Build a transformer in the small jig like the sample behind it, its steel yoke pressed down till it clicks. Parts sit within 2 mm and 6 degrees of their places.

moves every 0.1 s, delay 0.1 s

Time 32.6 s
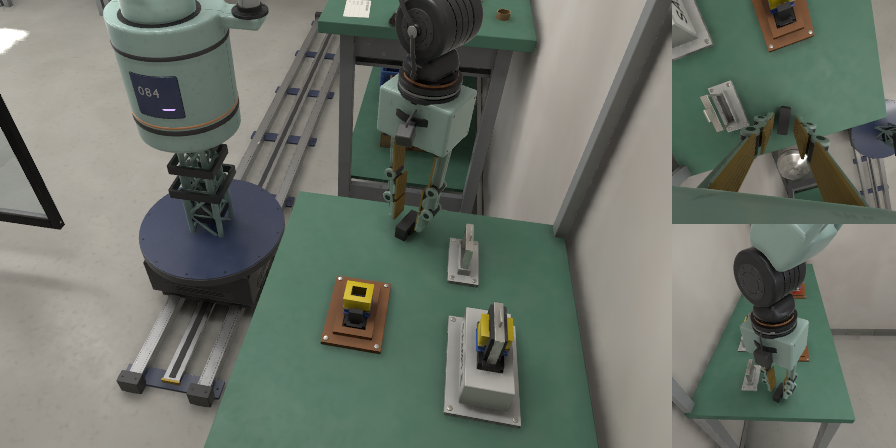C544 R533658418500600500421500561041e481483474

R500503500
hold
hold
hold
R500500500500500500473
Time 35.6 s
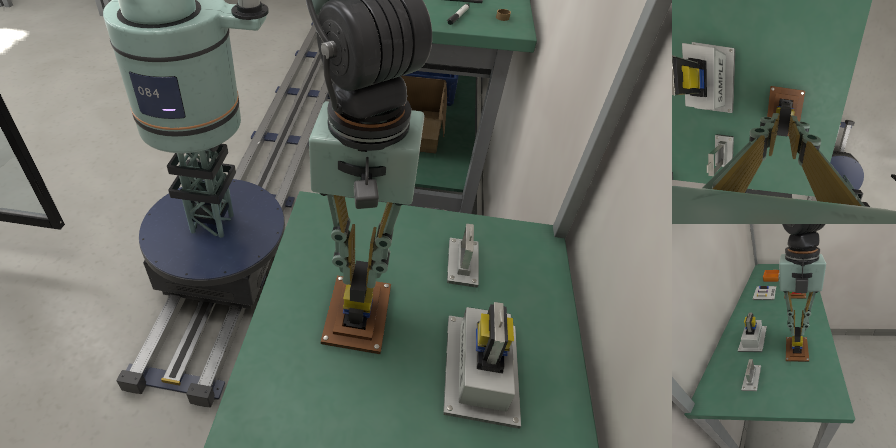C544 R508642372501600500402500520020e460488454

hold
R500501500
R500503500
R500505500
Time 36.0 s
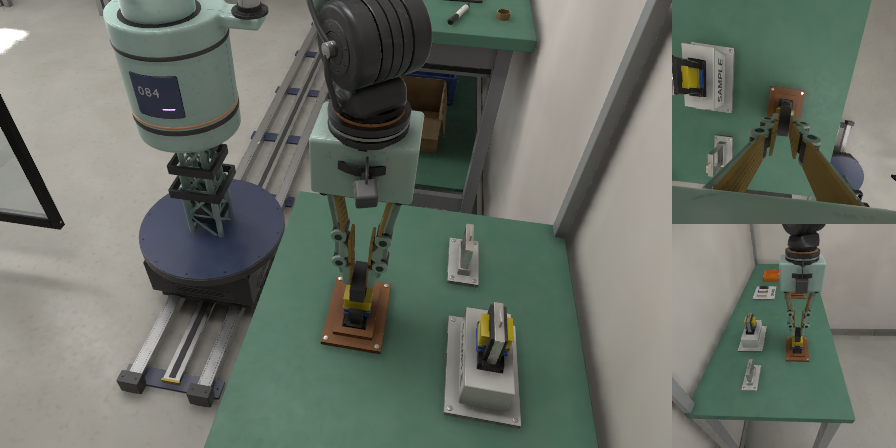C544 R508643372500600500402500520020e460488455

R500506500
R500506500
R500506500
R500505500
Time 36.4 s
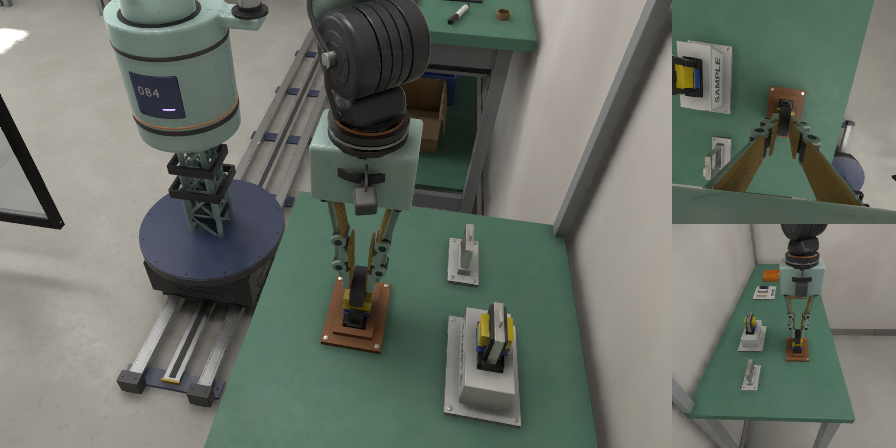C544 R508645372500600500402500520020e461489454

R500505500
R500505500
R500506500
R500505500
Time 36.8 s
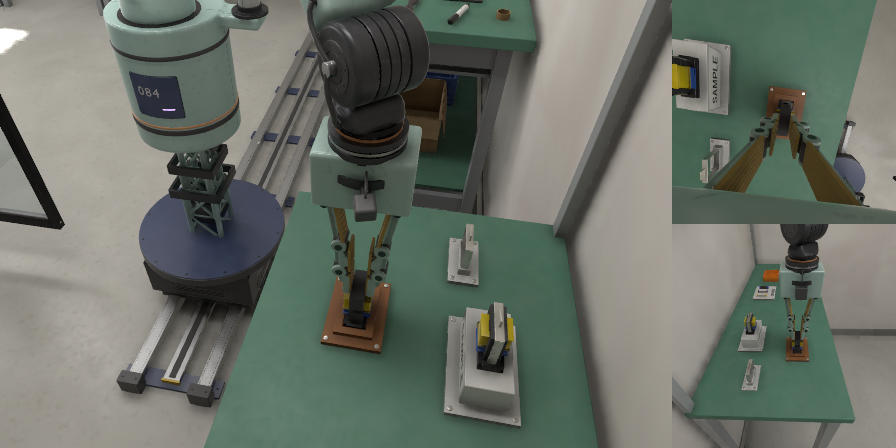C544 R508648372500600500402500520020e461490453

R500503500
R500501500
hold
hold
hold
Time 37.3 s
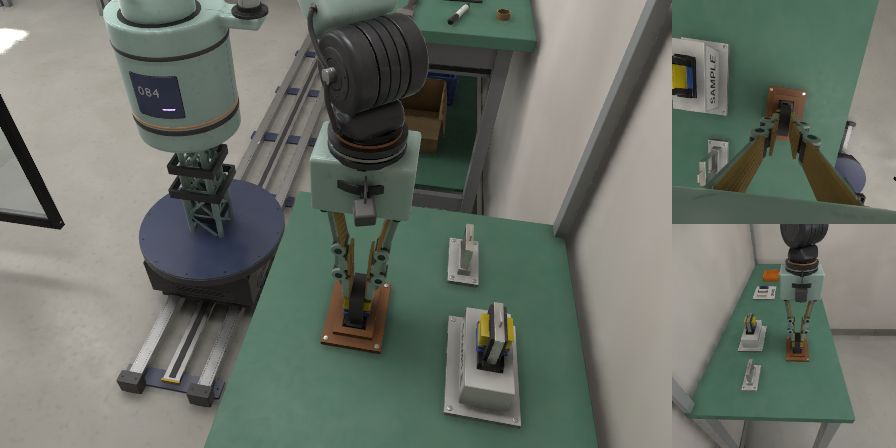C544 R508649372500600500402500520020e461491452

R500500500500500500512
hold
hold
hold
hold
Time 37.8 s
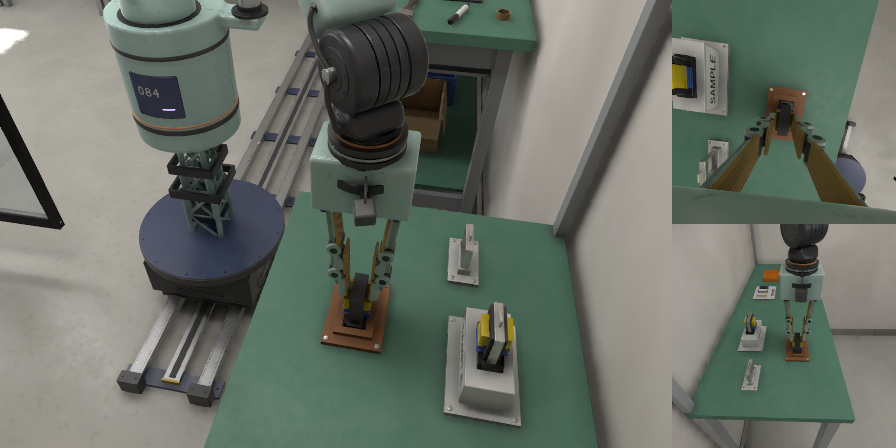C544 R508649372500600500402500520032e461491452

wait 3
R500493500
R502487501
R512482507
R524482513
R534484519
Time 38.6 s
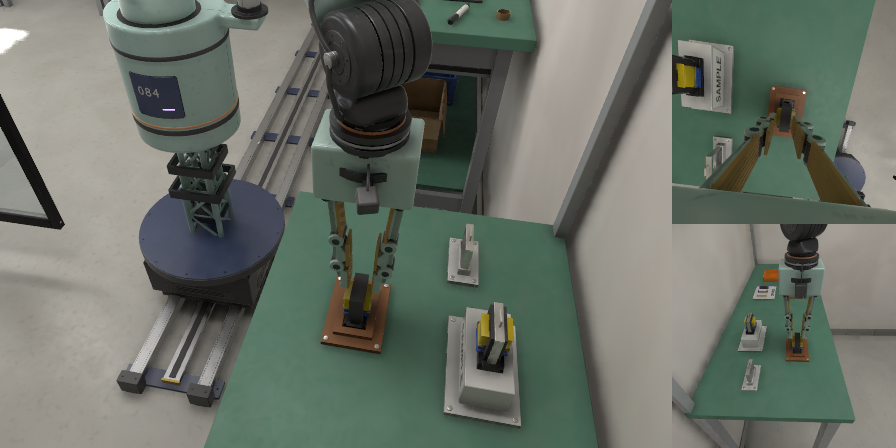C544 R510644373501600500402501520032e461489455

R540487523
R543493525
R544496525
R543498524
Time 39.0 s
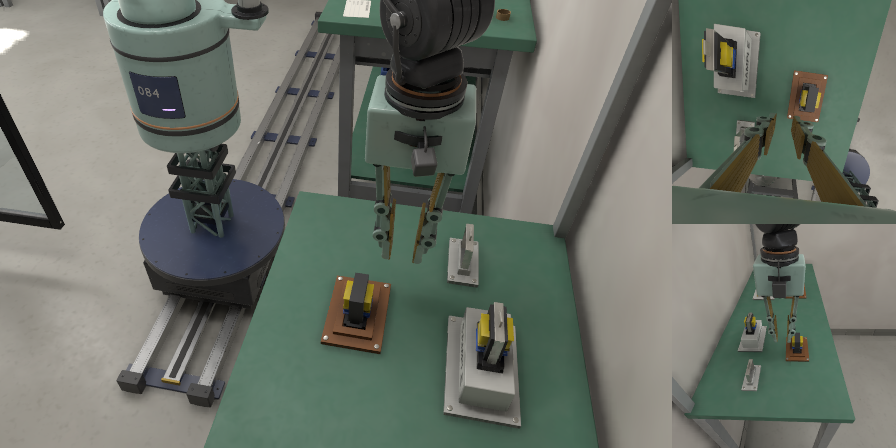C544 R527639383500600500402500520032e470487462

R541500524
R538502522
R533503519
R526505515
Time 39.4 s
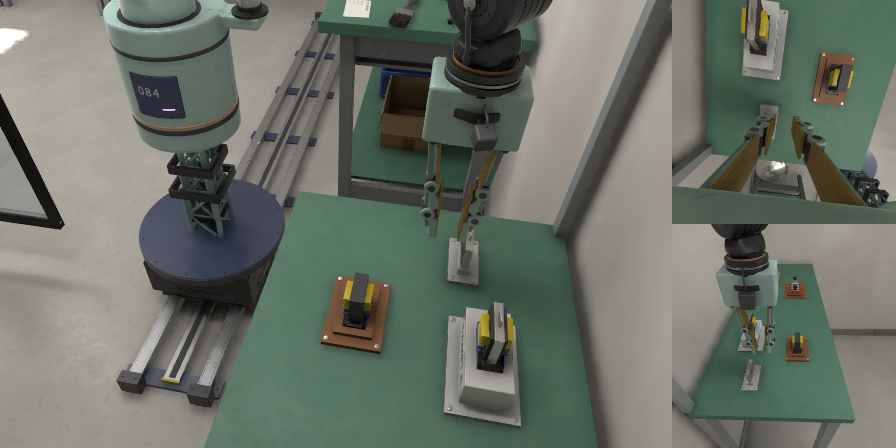C544 R544638393499600499402500520032e480489468

R520506511
R513505507
R508504504
R503502502
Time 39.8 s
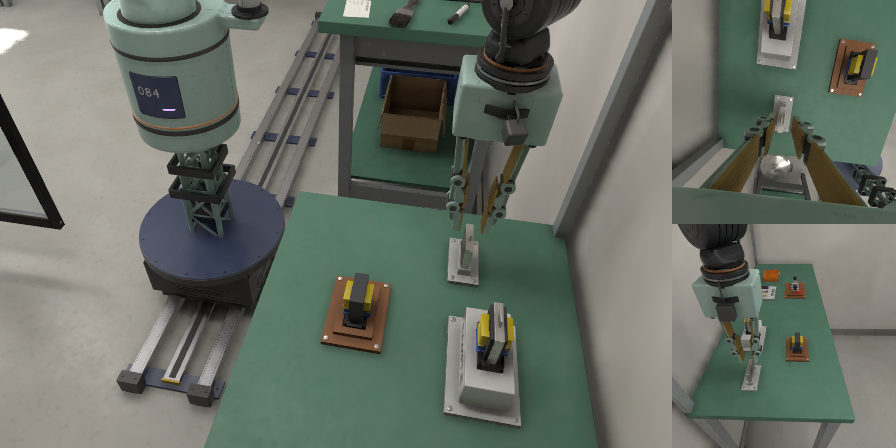C544 R553641398499600500402500520032e486492470

R501502501
hold
hold
hold
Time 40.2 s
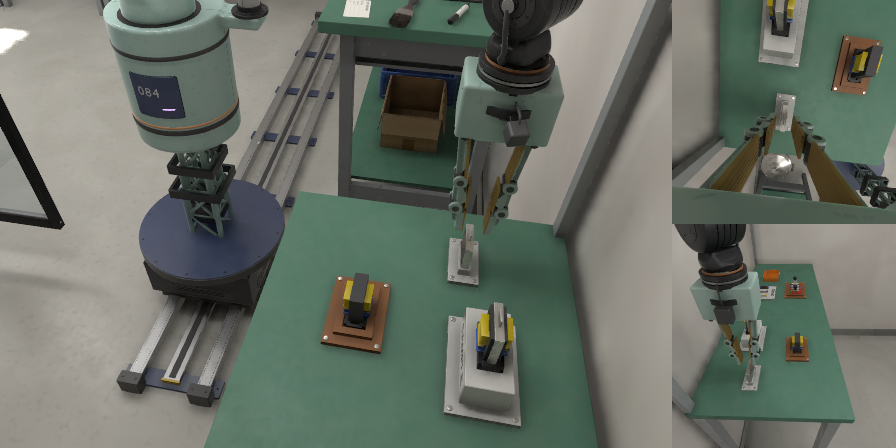C544 R554641399500600500402500520032e486492470

R500507500500499500497
R500514500
R500515500
R500509500
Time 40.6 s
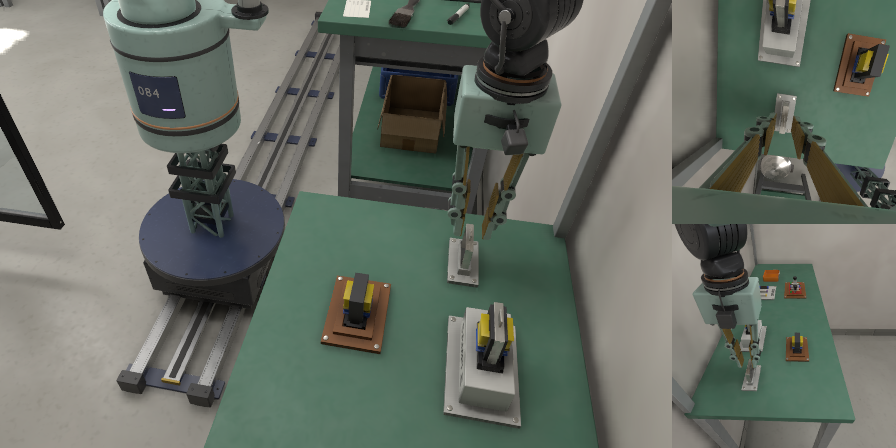C544 R554645398500600500402500519029e487494469

R500505500
R500504500
hold
hold
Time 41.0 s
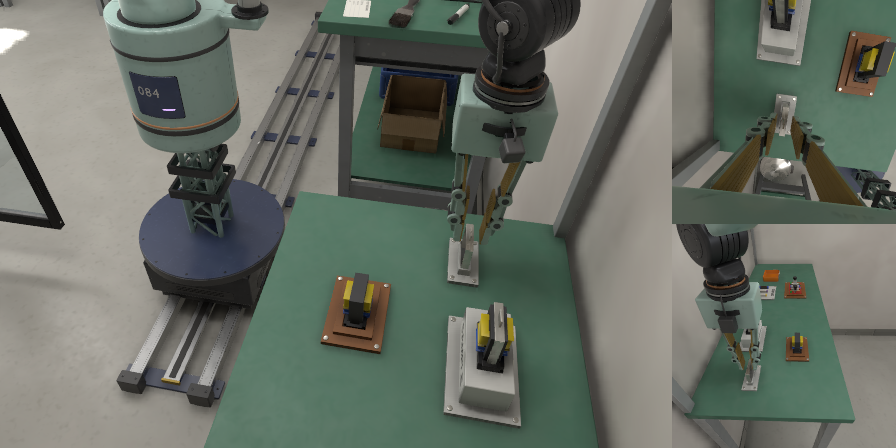C544 R554647399500600500402500519029e488495469

hold
R500500500500500500471
hold
hold
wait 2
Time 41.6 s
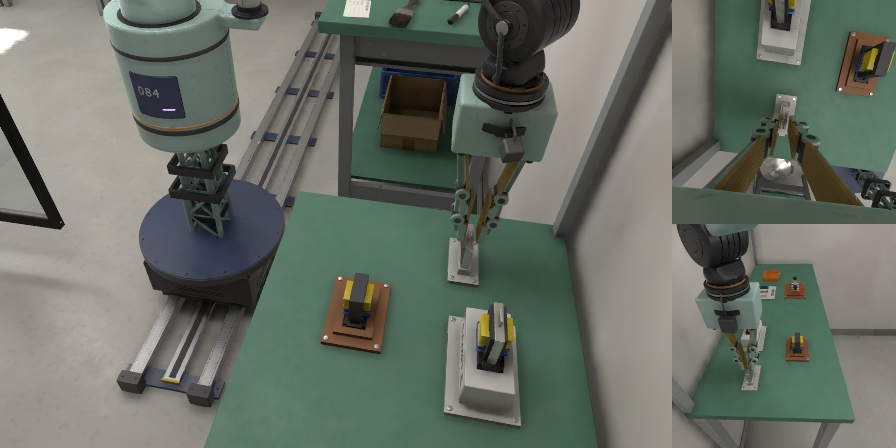C544 R554647399500600500402500519011e488495469

hold
hold
hold
R500494500
R500484500
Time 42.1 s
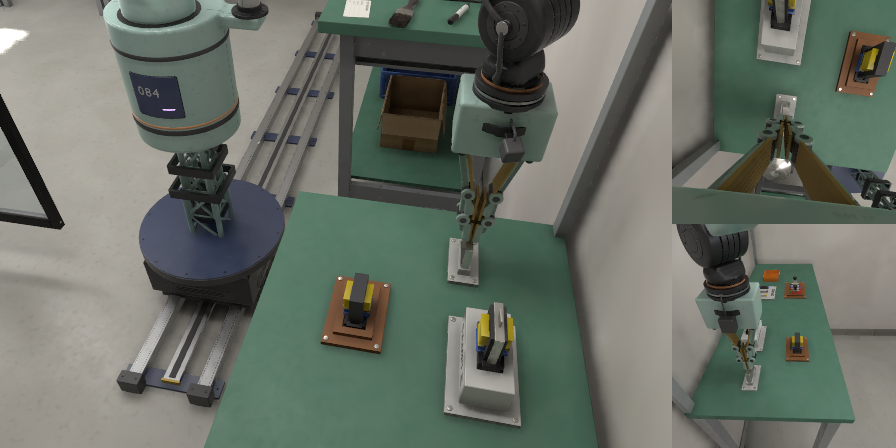C544 R554647399500600500402500519001e488495469

R495474497
R486470492
R475471486
R466474481
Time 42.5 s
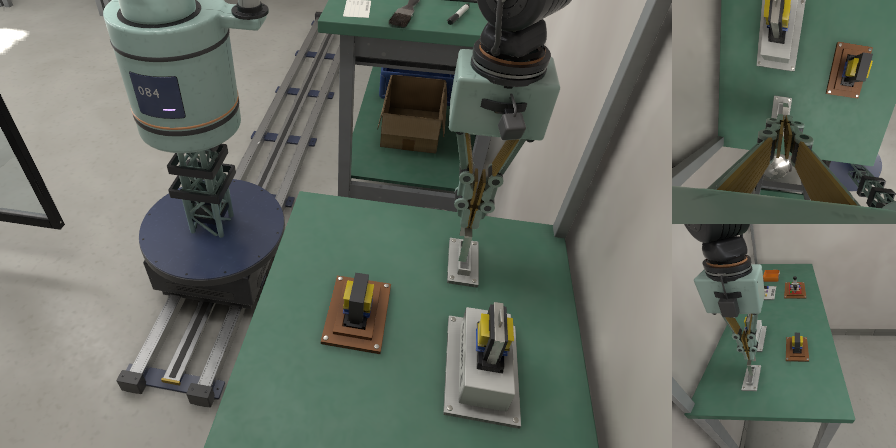C544 R550636396500600499402501519001e484490470

R460481477
R457486475
R456491474
R456494474
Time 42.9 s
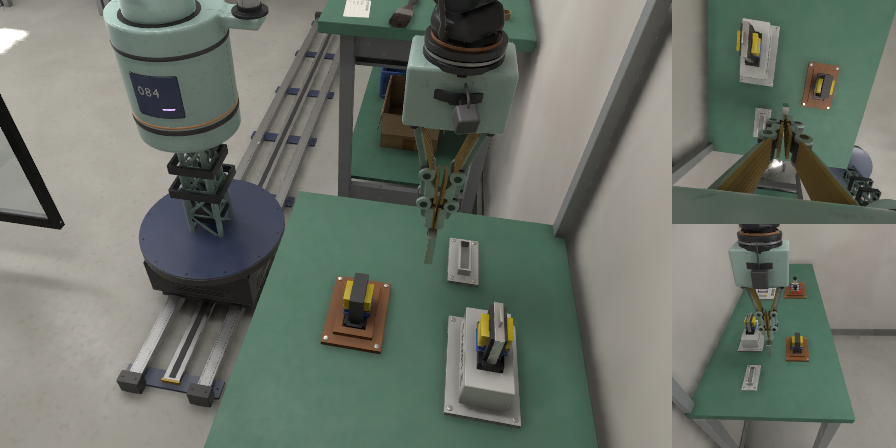C544 R533629386501600500402501519001e472483467

R458497476
R462501478
R468503482
R475505486
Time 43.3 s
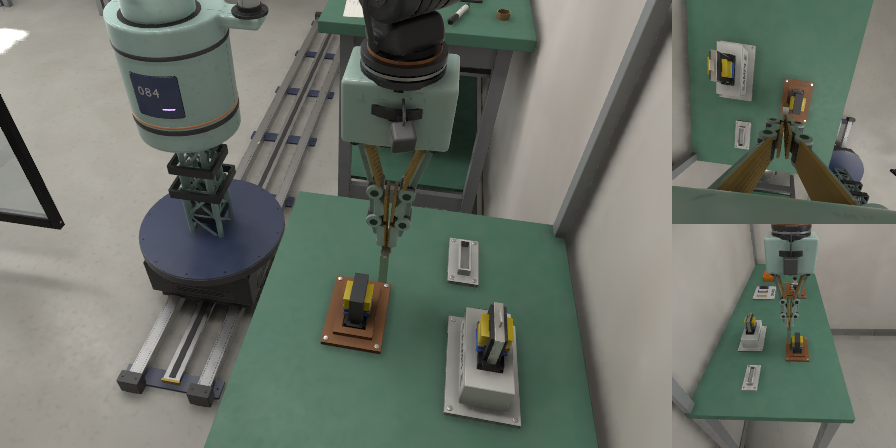C544 R516628376501600501402501519001e462481462

R482505490
R489505493
R494504496
R497502499
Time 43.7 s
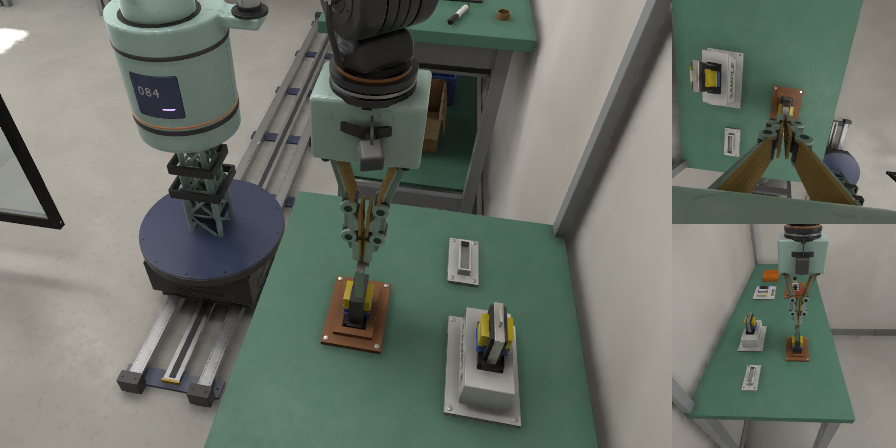C544 R509630372501600500402501519001e458482458

hold
R500500500
hold
hold
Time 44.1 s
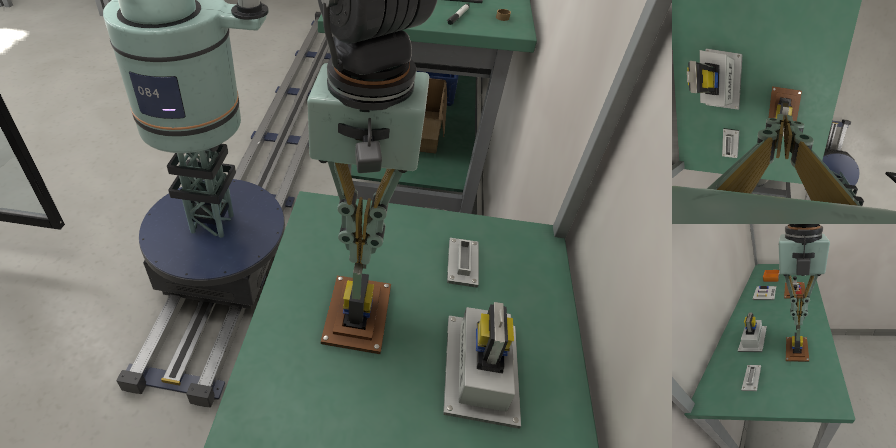C544 R508630372500600500402500519001e458482458

hold
R500502500500501500500
R500505500
R500507500
R500508500
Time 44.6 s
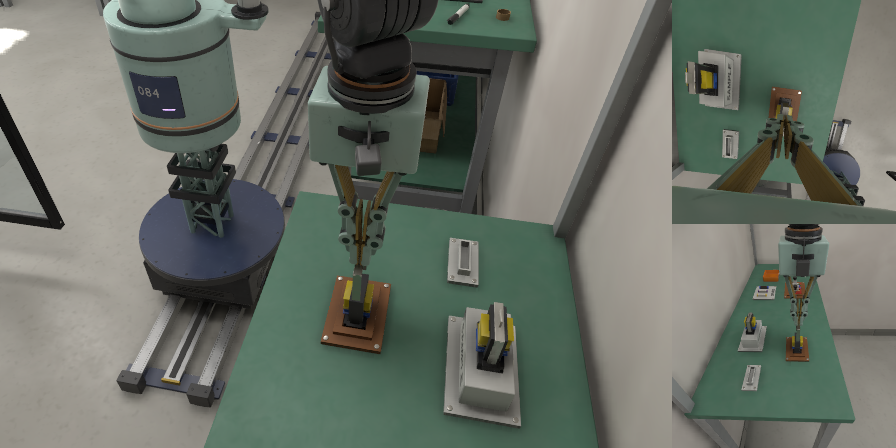C544 R508631372500600500402500520001e458483458

R500510500
R500513500
R501517500
R501519500
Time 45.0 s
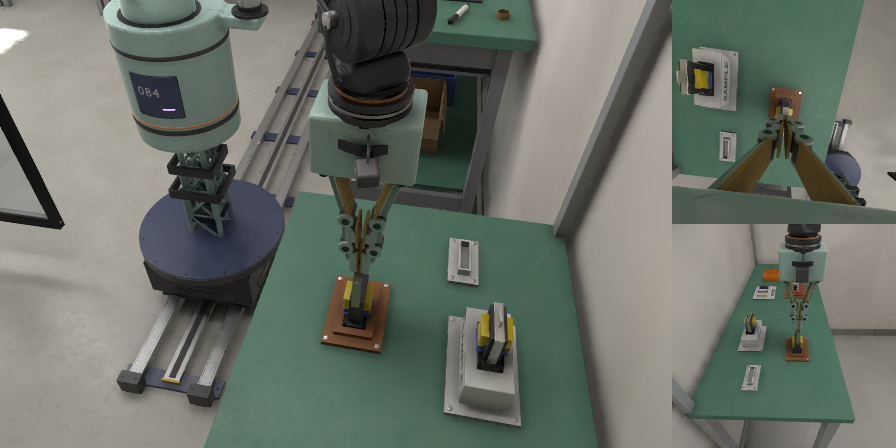C544 R508636372500600500402500520001e459485456

R500517500
R499513500
R500509500
R500508500
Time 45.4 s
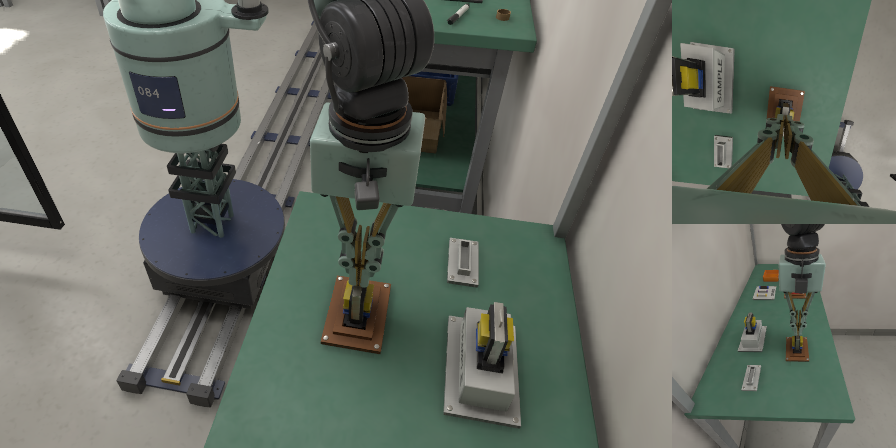C544 R508643372500600500402500520001e460489454

R500506500
R500505500
hold
hold
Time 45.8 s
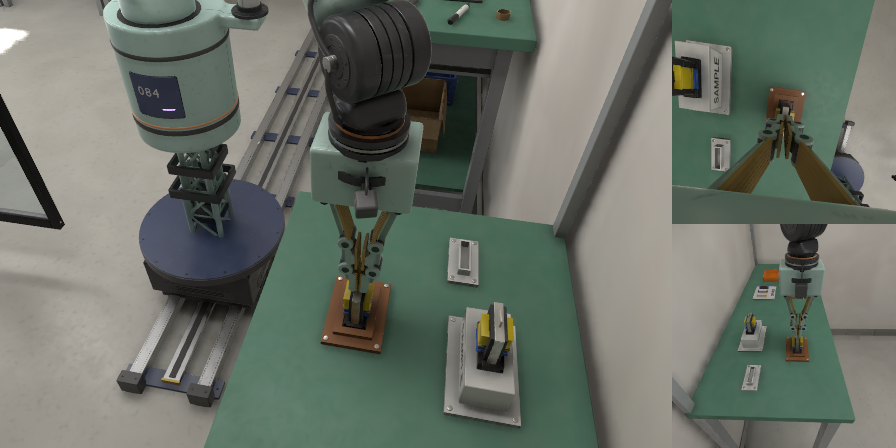C544 R508646372500600500402500520001e461490453

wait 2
R500502500
R500504500
R500506500
R500508500
R500510500
R500512500
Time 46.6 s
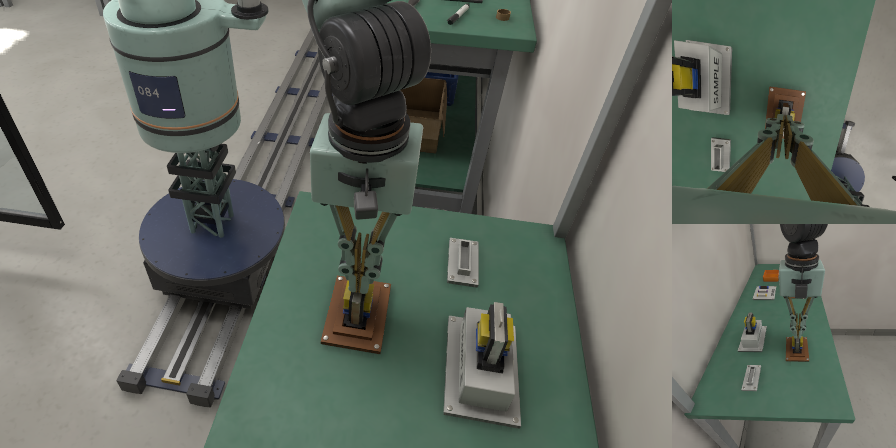C544 R508646372500600500402500520001e461490453

R500514500
R500515500
hold
R500516500
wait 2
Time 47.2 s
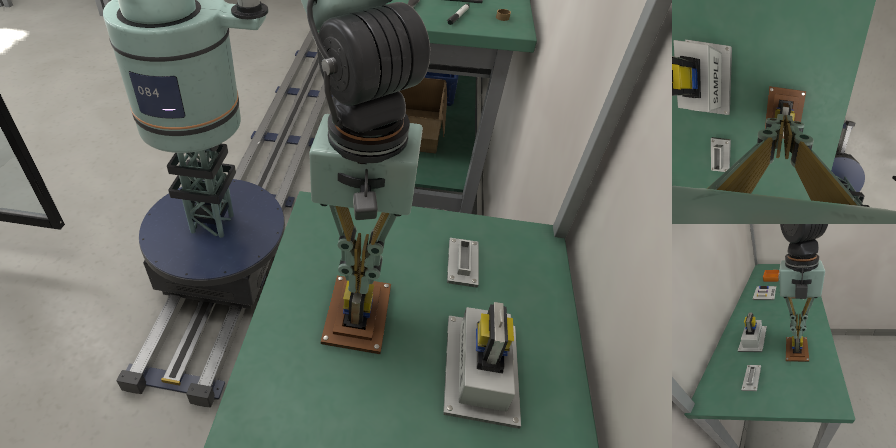C544 R508646372500600500402500520001e461490453

R500508500
R500502500
R500500500
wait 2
R500500500500500500534
hold
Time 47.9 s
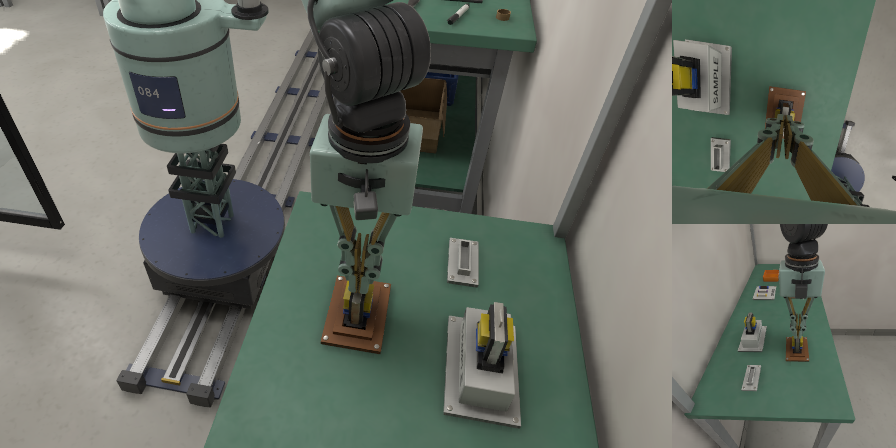C544 R508646372500600500402500520001e461490453

hold
hold
hold
hold
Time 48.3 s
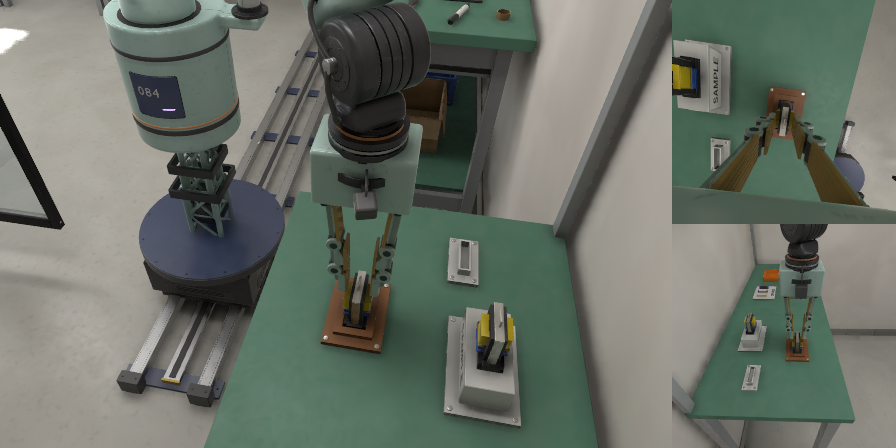C544 R508646372500600500402500520040e461490453

R500494500
R500482500
R498468500
R496459501
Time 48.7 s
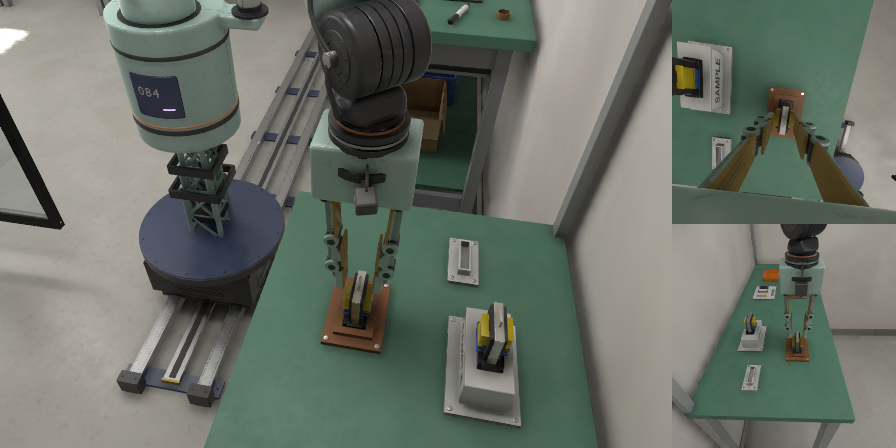C544 R508643372500600500402500520040e460488454

R492457502
R488463503
R487472502
R489481502
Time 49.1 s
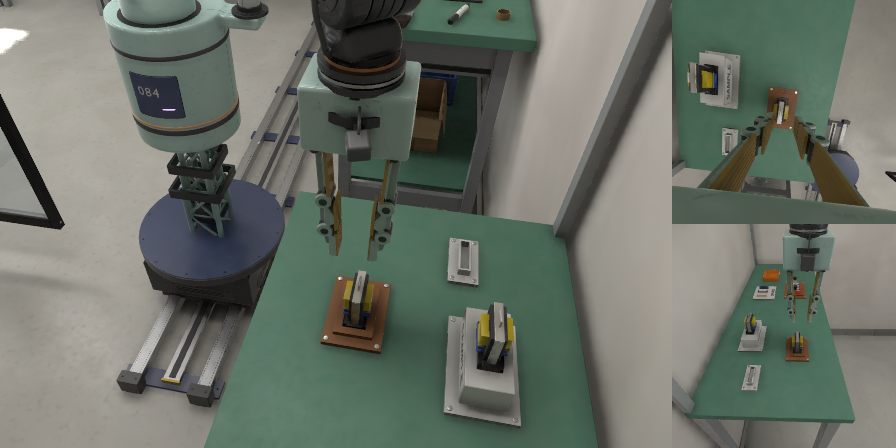C544 R505626373501600499402501520040e455479460

R492488502
R494492501
R496495500
hold
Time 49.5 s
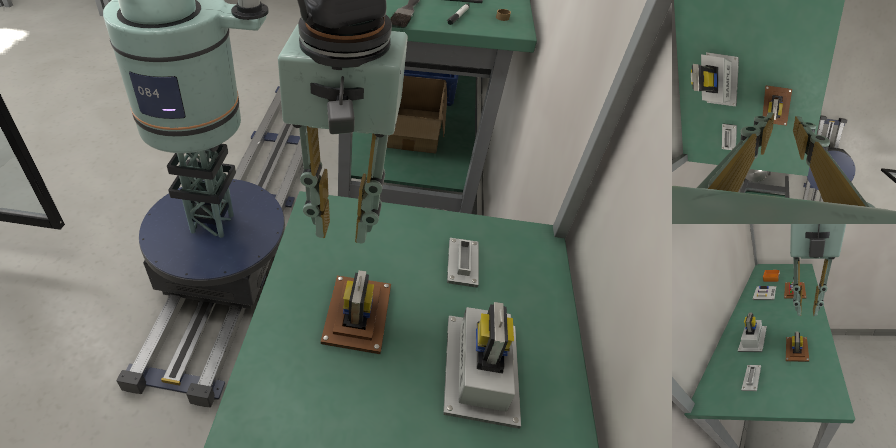C544 R501619374501600500402501520040e452475463

R500500500
hold
hold
hold
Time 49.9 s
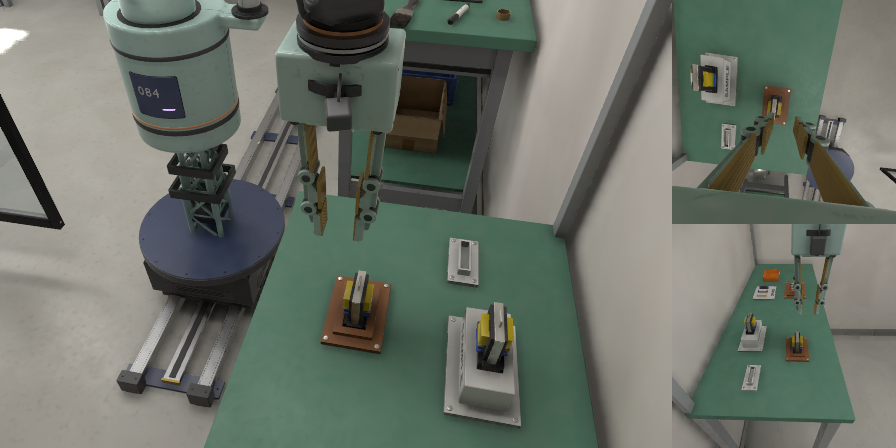C544 R501619374500600500402500520040e452474463

hold
hold
hold
hold
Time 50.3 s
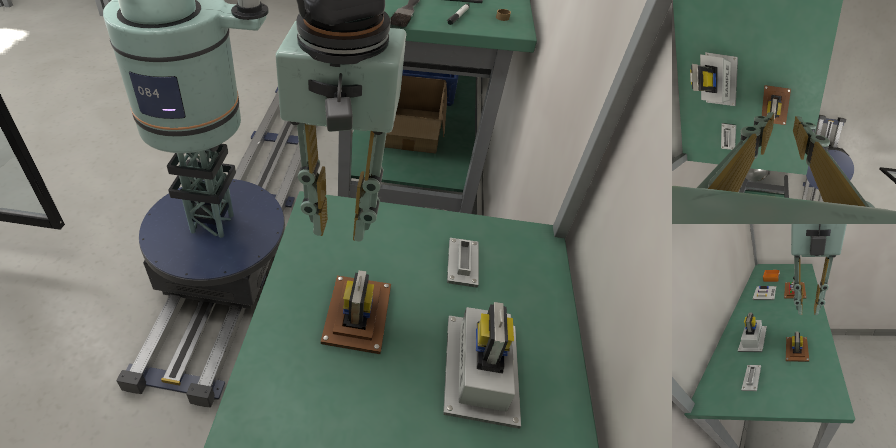C544 R501619374500600500402500520040e452475463

hold
hold
hold
hold
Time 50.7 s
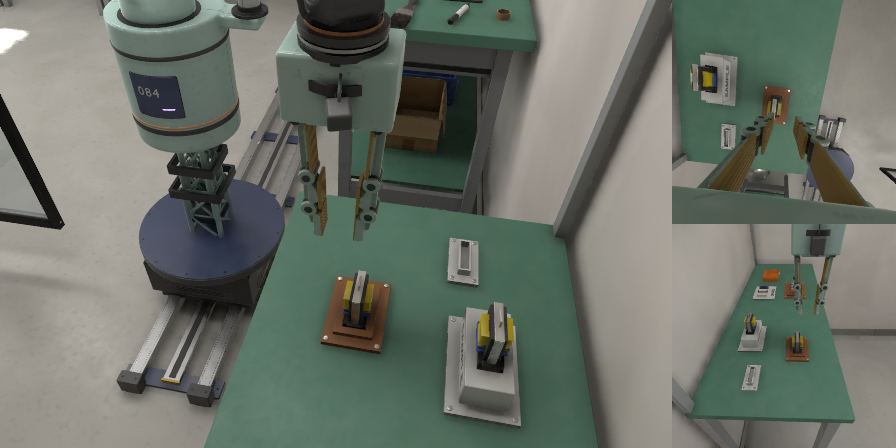C544 R501619374500600500402500520040e452475463

done
